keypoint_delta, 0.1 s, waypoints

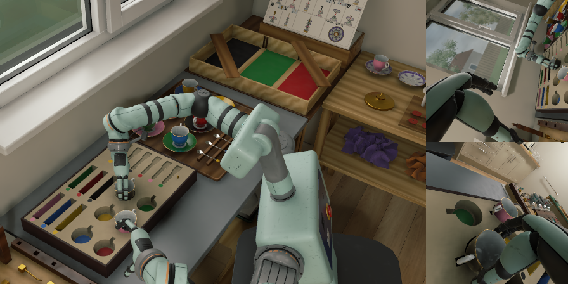R -191 1182 1181, 0 100 -1, 8 -1 -100, 76, tips 12 -5 105, 21 84 105, 5 83 105. L -124 930 741, -54 77 34, 18 50 -84, 81, tips 13 10 103, 18 -89 104, 3 -90 105. Camera 1259, 4 64 77, 100 -7 0

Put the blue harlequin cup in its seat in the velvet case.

R502489502499500505500500496t500499500i500501500m500501500 L501500500499500499498500499t500500500i500500500m500500500
